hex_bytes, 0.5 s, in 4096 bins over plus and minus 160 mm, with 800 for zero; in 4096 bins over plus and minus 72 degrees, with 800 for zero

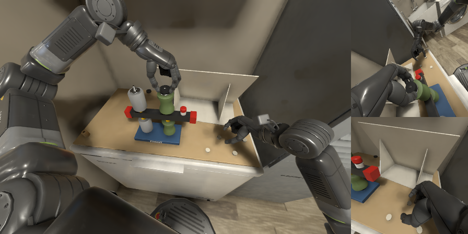R 196 398 267, -50 87 8, 15 0 99, 32, tips 16 15 124, 15 79 125, 6 43 74, -10 40 66, -22 39 59. L -42 219 334, 0 100 0, -100 0 -2, 27, tips 17 -26 124, 24 -68 126, 6 -69 126, -10 -41 60, -21 -39 55. Base. Head 23 44. Camera 1356, -2 73 68, 100 2 0

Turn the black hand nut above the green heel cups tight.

7FF804802800800800AB88008008008008008008008008008008008008008008007ED7F48058017F7DEBE0B8008008008008008008008008008027F67CC7FD7F27E7800800800800800
